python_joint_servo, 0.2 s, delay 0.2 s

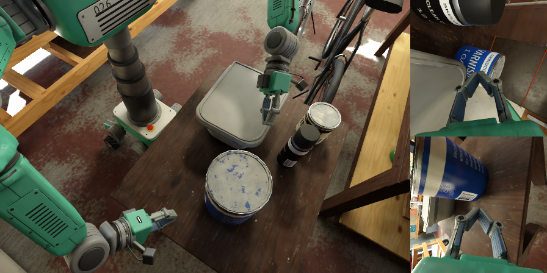R joints 118 26 -8 86 65 -55 113, 581 -364 101, 34 72 -60, -3 -63 -77, 0. L joints 105 19 56 84 -30 -9 66, 650 -13 198, 38 -75 -55, 55 -29 78, 0. Torso joints 274. Camera 701 -402 736, -27 40 -88, 80 60 2
right.servo_j([2.064, 0.458, -0.138, 1.496, 1.130, -0.961, 1.970])
right.gripper.move(0.000)
left.servo_j([1.831, 0.339, 0.976, 1.461, -0.523, -0.162, 1.152])
left.gripper.move(0.000)
torso.move(0.274)

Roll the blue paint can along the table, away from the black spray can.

right.servo_j([1.918, 0.391, -0.124, 1.169, 1.099, -1.126, 2.336])
left.servo_j([1.728, 0.193, 1.049, 1.145, -0.629, -0.353, 1.062])
torso.move(0.275)
